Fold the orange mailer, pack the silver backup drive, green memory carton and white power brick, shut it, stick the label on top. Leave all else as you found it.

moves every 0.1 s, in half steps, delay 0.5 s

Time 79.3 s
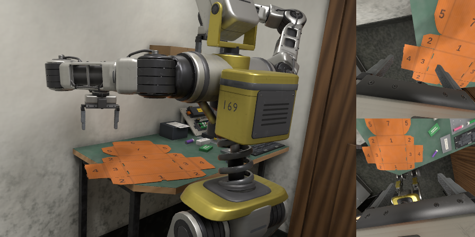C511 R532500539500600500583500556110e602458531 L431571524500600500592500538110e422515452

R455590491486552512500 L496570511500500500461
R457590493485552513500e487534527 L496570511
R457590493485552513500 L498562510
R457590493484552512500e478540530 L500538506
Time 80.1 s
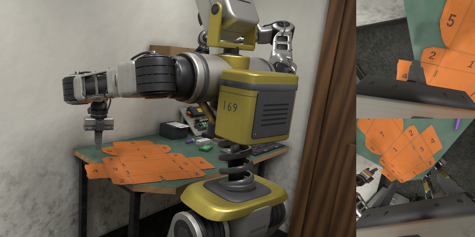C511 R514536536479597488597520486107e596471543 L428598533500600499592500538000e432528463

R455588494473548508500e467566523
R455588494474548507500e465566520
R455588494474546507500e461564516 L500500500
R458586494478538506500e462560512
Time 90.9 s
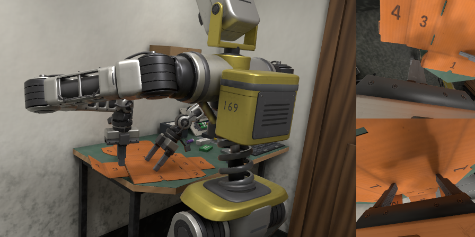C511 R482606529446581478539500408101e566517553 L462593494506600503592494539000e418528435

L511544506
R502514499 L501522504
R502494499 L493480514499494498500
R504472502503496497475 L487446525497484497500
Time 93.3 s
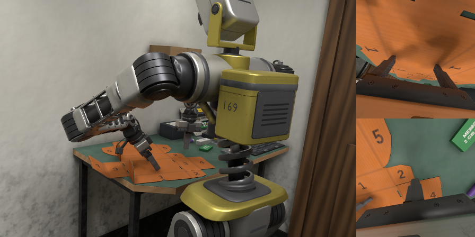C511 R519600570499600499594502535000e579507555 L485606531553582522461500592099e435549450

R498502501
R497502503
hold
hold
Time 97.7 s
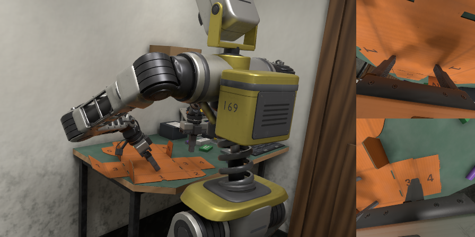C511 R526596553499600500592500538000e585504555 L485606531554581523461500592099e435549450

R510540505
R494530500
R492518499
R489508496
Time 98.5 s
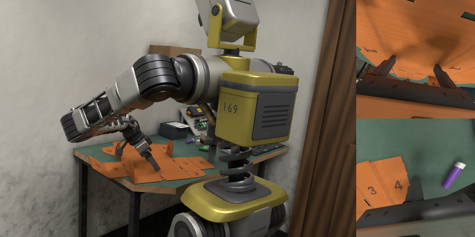C511 R546608556500600500592500539000e605512550 L485606531554581523461500592099e434549450

R480462496
R472458493
R463456488
R450458483497500508500
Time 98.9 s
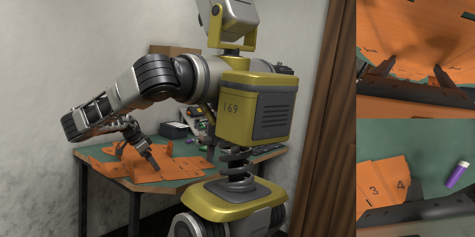C511 R545607556501600500592499538000e604512551 L485606531554581523461500592099e434549450

R441468478495498512500
R436484476495500515500
R442496476495500512500
R475490474500500500500
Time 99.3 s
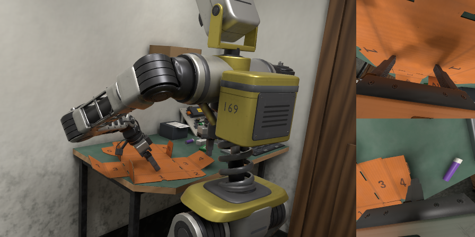C511 R542599554501600500592498538000e604509551 L485606531553581523461500592099e434549450

R506480468504500486500e483478505
R526486451505500488500
R534506438
R534530438
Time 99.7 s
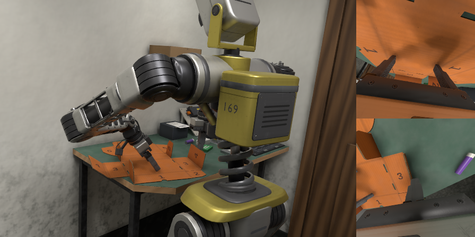C511 R530591549493600497592507538000e599507552 L485606531554581523461500592099e435549450

R528548444
R520560450
R517560459
R510540475
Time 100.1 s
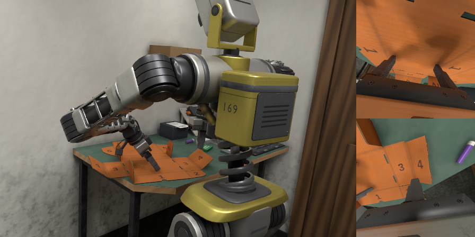C511 R533589540500600500592500538000e597505553 L485606531554581523461500592099e434549450

hold
hold
hold
hold
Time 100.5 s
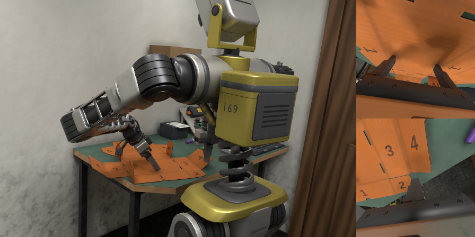C511 R539601527500600500592500538000e597512553 L485606531554581523461500592099e434549450

R498518504
R497532503
R497530500499498498500
R494518500
R490508498e481498503
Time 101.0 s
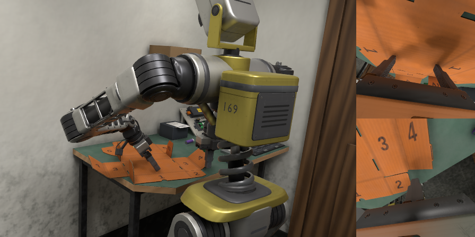C511 R539603526500600500592500538000e597514553 L485606531554581523461500592099e434549450

R485502495e480496504
R486492496
R492478497
R488466495
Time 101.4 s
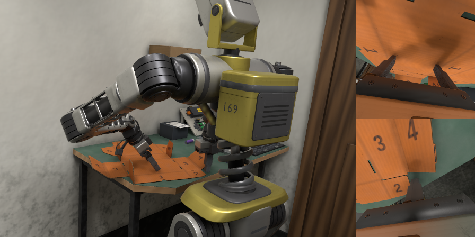C511 R539608526500600500592500539000e595516553 L485606531554581523461500592099e434549450

R481460493
R472456490
R463456485498500504500
R446460478495500510500
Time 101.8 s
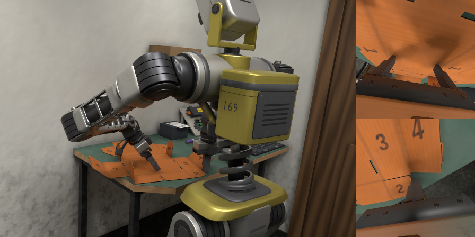C511 R537608526501600500592499539000e592516554 L485606531554581523461500592099e435549450

R431468473493498517500
R423488469492498518500
R424504468492500518500
R430526471492500518500e453528498
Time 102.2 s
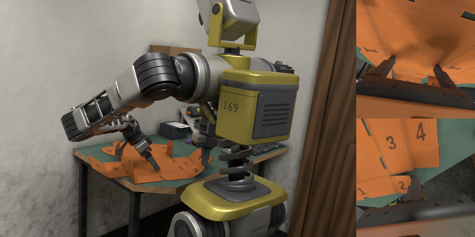C511 R534598524501600500592499539000e590511554 L485606531553581523461500592099e435549450

R438546475492500518500e458538494
R456556483495500512500
R472556490497500508500
R486544496
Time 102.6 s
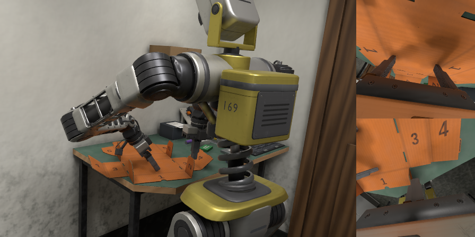C511 R519593518491599496591510539000e581512555 L485606531554581523461500592099e435549450

R496524498
R503496495500500497500
R509474489502500493500
R515458481505500490500
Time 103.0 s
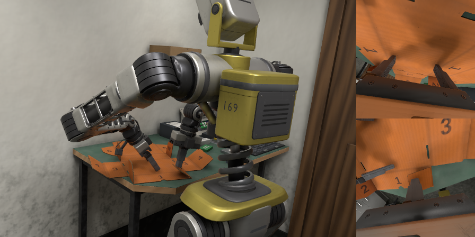C511 R508601513481598492590521538000e574519554 L485606531554581523461500592099e435549450

R523458477505500488500
R529472472505500485500
R533488468507500483500
R540498470507500483500
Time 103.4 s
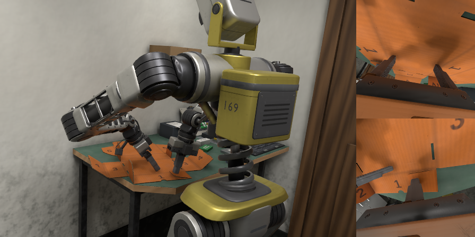C511 R507605512480598492590522538000e573522553 L485606531554581523461500592099e435549450

R547504480507500483500
R550512499504500489500
R544516514e531496505
R524512521
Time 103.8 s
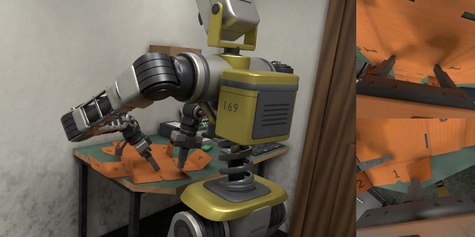C511 R512597507489599495591512539000e569517554 L485606531554581523461500592099e435549450

R500504524
R490492522
R490482522
R490472528
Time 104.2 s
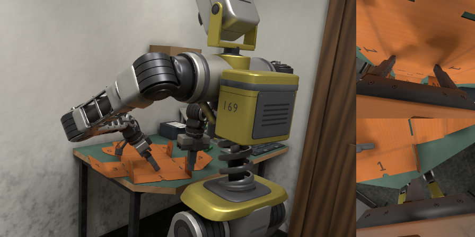C511 R522598503499600500592500539000e567518553 L485606531554581523461500592099e435549450

R483464539
R475466551
R473474561
R471488570
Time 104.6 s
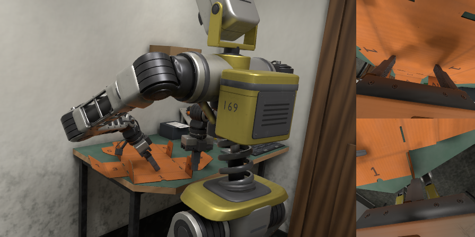C511 R524598507500600500592500539000e572515554 L485606531554581523461500592099e435549450

R473502569
R475514562
R480522553
R485526540 L502522496
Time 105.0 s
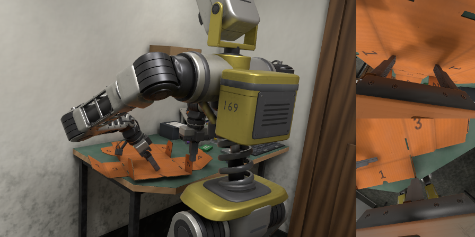C511 R521590514500600499592501539000e576509555 L485606531554581523461500592099e435549451

R488524532
R487506530
R482484537
R482478561
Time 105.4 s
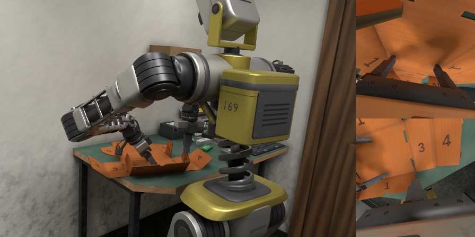C511 R516588526500600500592500539000e577508555 L485606531554581523461500592099e435549450

R488490580
R491504590e503498500
R490512594504500502500
R485520595511500504500
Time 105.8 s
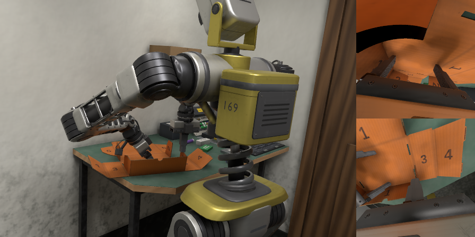C511 R512590534500600500592500539000e576508555 L485606531554581523461500592099e435549450

R483528592517500507500
R477530589519500507500
R472530583521500508500
R463530573521500508500
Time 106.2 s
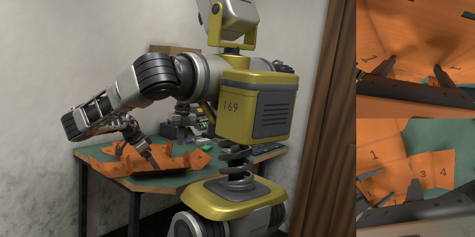C511 R510587549500600500592500539000e577507555 L485606531554581523461500592099e435549450

R456528560518500508500
R450520528514500507500
R452514497
R468508488
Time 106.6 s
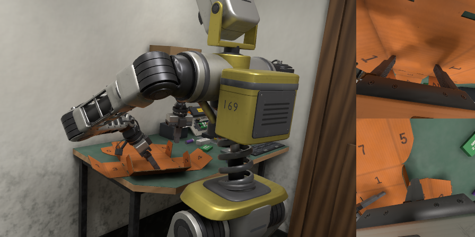C511 R506592569496599510592500539000e574510555 L485606531554581523461500592099e435548450

hold
hold
hold
hold
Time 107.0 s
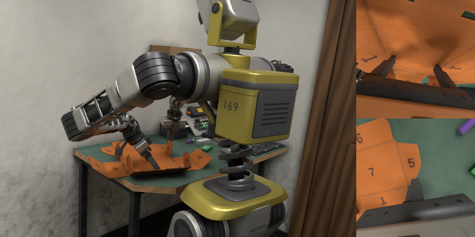C511 R497598581491597523592500539000e566515553 L485606531554581523461500592099e435548450

R501502492493498498500
R503502482488498495500
R504500480490498495500
R505494482
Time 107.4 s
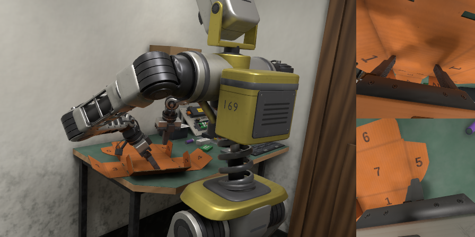C511 R493599579490597524592500539000e563516553 L485606531554581523461500592099e435548450

R508486485500500500500
R508478485501500502500
R510474478501500502500
R513470470503500500500e518470505
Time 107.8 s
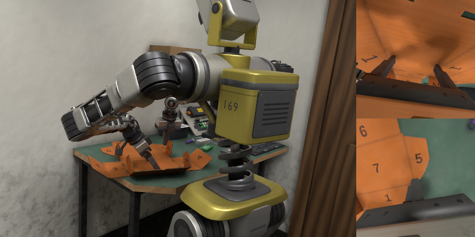C511 R494599577492598518592500540000e563516553 L485606531554581523461500592099e435548450

R517472459503500500500
R519478452501500502500
R523486448501500502500
R525494446
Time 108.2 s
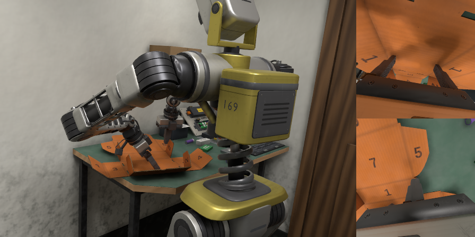C511 R495595573491598519592500540000e565514553 L485606531554581523461500592099e435548450

R523504448502500499500
R522514449
R521520455500500500500
R518522463
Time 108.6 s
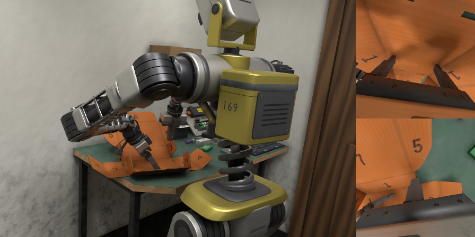C511 R499589564490597522592501540000e570508554 L485606531554581523461500592099e435549450

R513522473
R508520482 L500516494498502504497
R505514490 L486484491495500512500
L470448481490500522496
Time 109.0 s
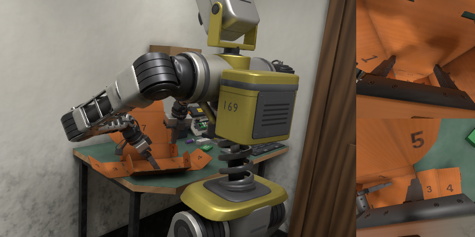C511 R504589552489596524592500540000e574507555 L485606531554581523461500592099e435549450

R502508499 L459422475490500528500
L451424463487500530497
L448430455485500532500
L447438448485500532496
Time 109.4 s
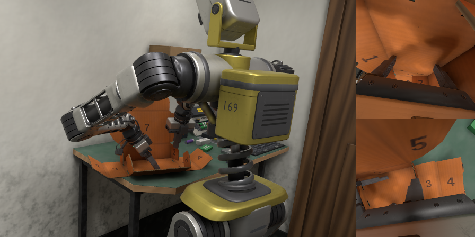C511 R506592548489596524592500540000e574508555 L484605530551584522460500592096e434547450

L449456436485500532500
L454478429485502529497
L467522438490502519500
L482558458495500510500
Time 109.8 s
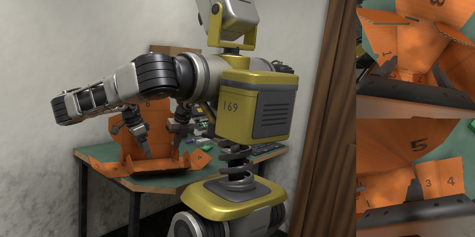C511 R506592548489596524592500540000e574508555 L474589522531594514460500592091e426535450

L488546492
L487512522498500501500
L483502539
L482506540
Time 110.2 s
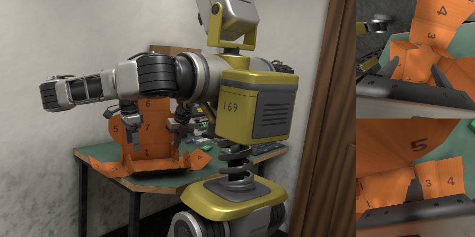C511 R506592548489596524592500540000e574508555 L465583510512599506460499592084e422528446

L483510539
L483514539
L486518533
L490520525
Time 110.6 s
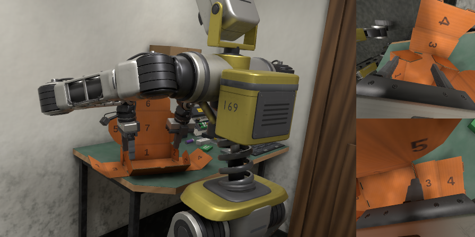C511 R506592548489596524592500540000e574508555 L461589510510599503460501592084e422530445

L493522514
R503504500496500498500 L498522504
R510482494485500492500 L500520500
R524462485474502488500
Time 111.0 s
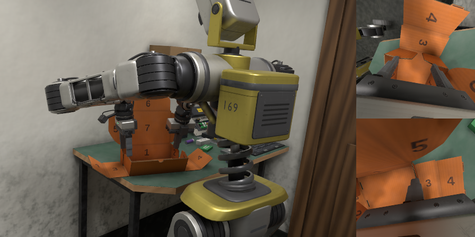C511 R506592548489596524592500540000e574508555 L458590518510599503460501592084e424530450

R550466493471502488500
R576488505471502491500
R587504520477504499500e591498492
R585510530487508506500 L502520496499502498497
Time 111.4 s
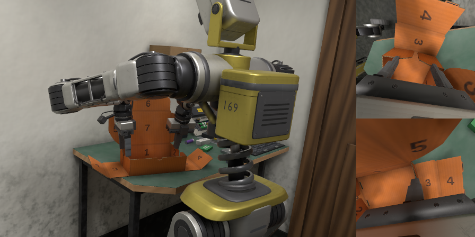C511 R507590547492598519592500540000e575507555 L457591520509599504460500592083e425530451

R584514535491510511500 L503522497
R581518535491512514500 L502522499497500500497
R567528531489514518500
R551538525489514523500
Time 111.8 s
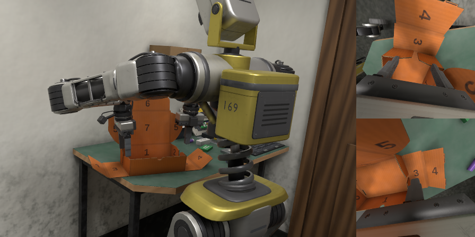C511 R520586547497600501592502538000e585505555 L457591520509599505460499592083e425530451

R527546519488514526500
R505552512491512529500
R484556512502508530500
R474552512511506528500
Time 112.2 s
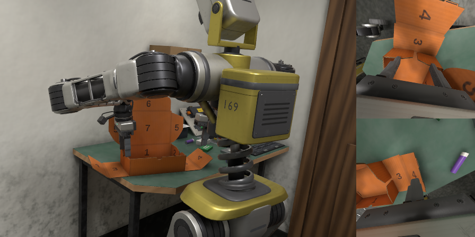C511 R538589554487599494594514530000e608507549 L457591520509600505460499592075e425530451

R480532507507502517500
R493512504502500506500
R498502501501500502500
hold
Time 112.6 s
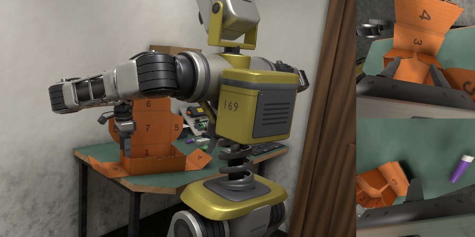C511 R542601558463593491591538520000e620513543 L457591520509600505460499592076e425530451

hold
R482506495503494500500
R465510488507486499500
R459508483510480499500
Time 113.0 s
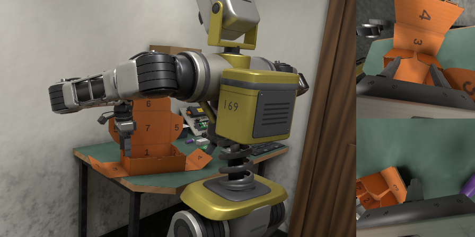C511 R539605558456590495587544520000e620515543 L457591520509600505460499592076e425530451

R457504484510478502500e466500519
R463500488508482501500
R469492492506488500500
R478476493503494500500
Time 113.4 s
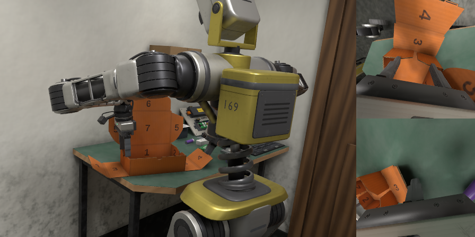C511 R537606557456590495587544524000e619516543 L457591520509600505460499592076e425530451

R481460493
R471450488500498503500
R460448485498498504500
R449454481497500508500
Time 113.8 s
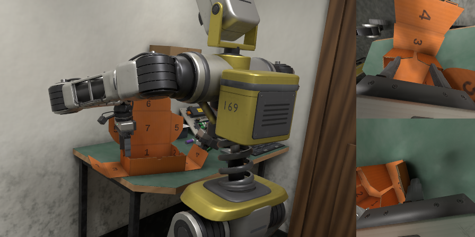C511 R529606554456590495582542539000e612516547 L457591520509600505460499592075e425531451

R441464478495500510500
R438478475495498510500
R439488476499498508520
R453498480511500506500e464498513
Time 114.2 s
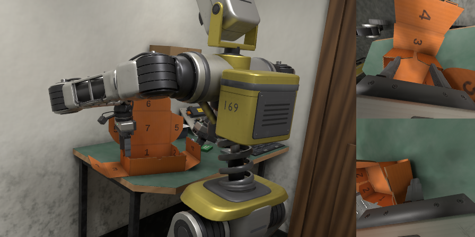C511 R523596552456590495581542541000e611513548 L457591520508600505460499592076e425530451

R469504482524502503538e471502509
R471504483529504496500e464510510
R471506485530506489509e447518512
R478506490531510484500e440514513
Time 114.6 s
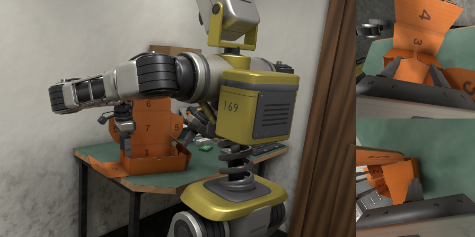C511 R511589547450586493577548541008e605513551 L457591520509600505460499592076e425531451

R486508496530512482500e431510510
R493512501528514481500
R498518504528514481500
R500526506530514482500
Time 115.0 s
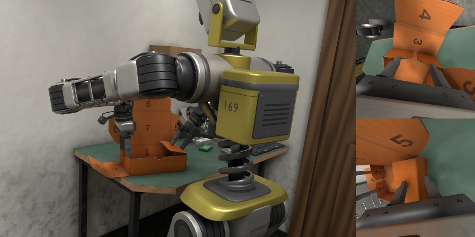C511 R506590544451587509579540548055e599514552 L457591520509600505460499592076e425530451

R500532506529514485495
R501536504522510489500
R502538506513508494496
R508534506506504498500
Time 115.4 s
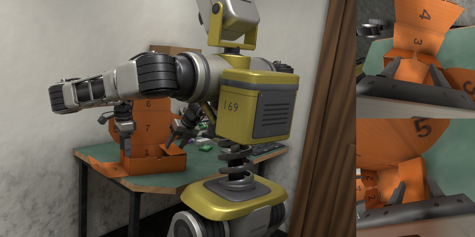C511 R503591542465588532587518546055e585516554 L457591520509600505460499592076e425530451

R511526506502500499486
R512516508
R514508507499500498486
R515506508
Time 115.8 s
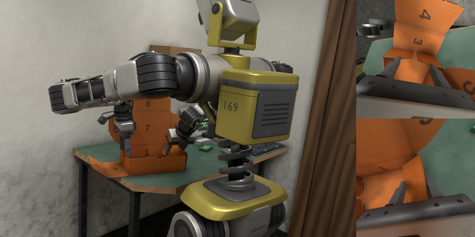C511 R503597543476583551592501540046e571522553 L457591520509600505460499592076e425530451

R511506506
hold
R508504506500502497490
R508504506500502497488
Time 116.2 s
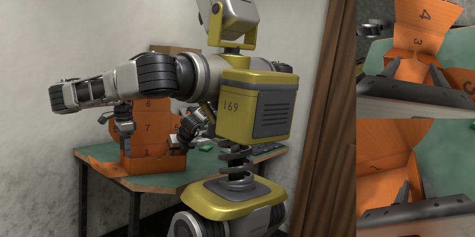C511 R505601544477582553592500539025e571525552 L457591520509599505460499592076e425530451

hold
hold
hold
R503504503
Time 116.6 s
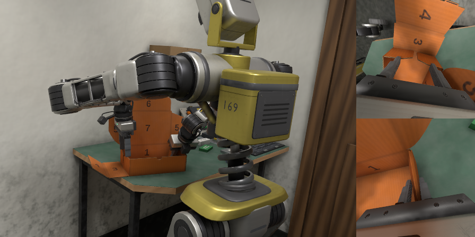C511 R507602545477582553592501540017e572525553 L457591520509599505460499592075e425530451

R503508503
R503518503
R503526503
R500534503499500498500
